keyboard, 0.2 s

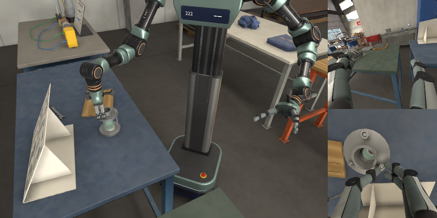R -301 677 852, 0 100 0, 34 0 -94, 5, tips 0 -12 146, 12 11 148, -12 10 146. L 420 561 660, -71 7 -71, -67 28 69, 126, tips 0 75 145, 12 -74 147, -12 -74 147. Base. Camera 808, 0 60 80, 100 0 0

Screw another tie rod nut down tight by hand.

R> r7 q2 x5 index 0 -2 -1
